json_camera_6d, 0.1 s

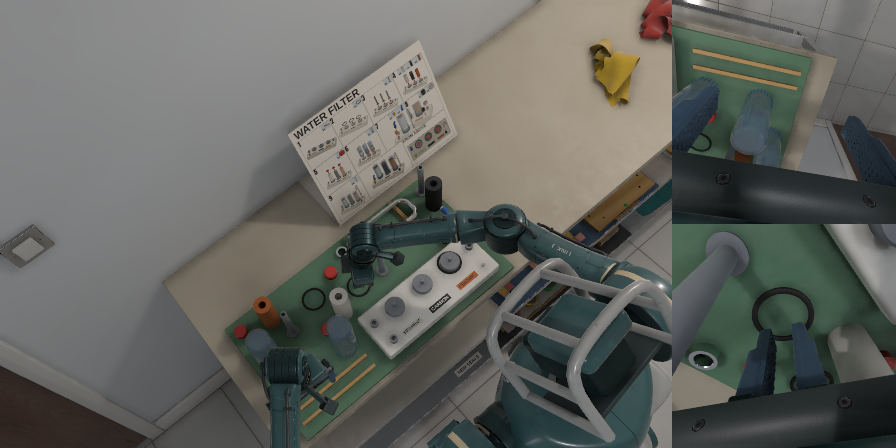R 53 135 1653, -4 48 88, 15 87 -47, 16. L -58 341 1336, 14 47 87, -78 59 -20, 110. Base. Camera 2393, -13 -46 -88
{"right": {"position": [0.053, 0.135, 1.653], "rotation": [0.988, -0.112, 0.106, 0.149, 0.869, -0.472], "gripper": 0.016}, "left": {"position": [-0.058, 0.341, 1.336], "rotation": [0.608, 0.655, -0.449, -0.782, 0.591, -0.197], "gripper": 0.110}, "base": [0.000, 0.000, 0.000]}

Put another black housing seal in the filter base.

{"right": {"position": [0.055, 0.142, 1.666], "rotation": [0.988, -0.110, 0.110, 0.149, 0.869, -0.472], "gripper": 0.016}, "left": {"position": [-0.058, 0.341, 1.336], "rotation": [0.608, 0.655, -0.449, -0.782, 0.592, -0.197], "gripper": 0.110}, "base": [0.000, 0.000, 0.000]}
